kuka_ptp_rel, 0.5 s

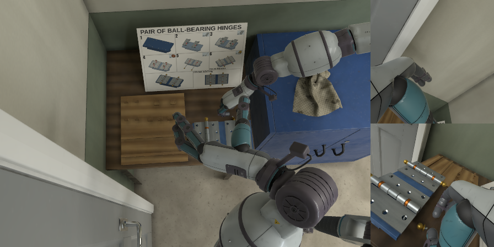R joints 47 77 -66 103 95 -30 -17, 544 -402 31, -10 17 -98, 85 52 0, 14, tips 24 34 133, 26 82 135, 9 54 93. L joints 80 0 -32 121 20 -111 116, 616 -146 707, 43 -82 -37, -85 -51 14, 119, tips 21 14 152, 30 -130 154, 6 -130 154. Torso joints 551. Base. Camera 602 88 1385, 8 -27 -96, -96 -29 0

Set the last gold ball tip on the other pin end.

R: PTP_REL {A1 -0.88, A2 -0.67, A3 -0.64, A4 0.78, A5 -2.33, A6 1.00, A7 2.34}
R: GRIP(13.7)
